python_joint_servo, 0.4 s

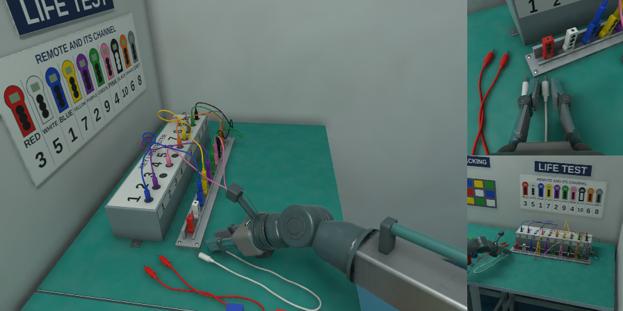R joints -49 81 120 120 30 -31 143, 577 692 31, 31 76 -58, 92 -39 0, 20. Torso joints 579. Base. Camera 120 570 538, 83 15 -53, 15 -99 -4
arm.servo_j([-0.852, 1.418, 0.120, 0.120, 0.526, -0.547, 2.494])
arm.gripper.move(0.020)
torso.move(0.579)
base.move(0.000, 0.000, 0.000)

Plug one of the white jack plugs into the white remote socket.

arm.servo_j([-0.852, 1.401, 0.121, 0.121, 0.539, -0.529, 2.477])
